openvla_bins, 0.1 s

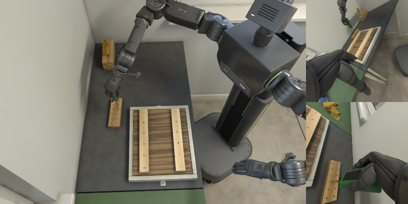R -189 -40 1233, -15 44 89, -55 71 -44, 37, tips 12 2 104, 19 51 107, 2 53 108, -12 53 104, -28 45 93. L 374 272 984, 0 54 84, 88 40 -26, 81, tips 13 10 103, 18 -89 104, 3 -90 105, -11 -90 102, -24 -88 86. Base. Camera 1993, 0 -54 -84

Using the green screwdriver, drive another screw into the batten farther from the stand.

128 129 129 128 128 128 69 128 128 128 128 128 128 128 128 128 128 128 128 128 128 128 128 128 128 128 128 128 255 128 128 128 128 128 128 128 128 128 128 128 128 128 128 128 128 128 128
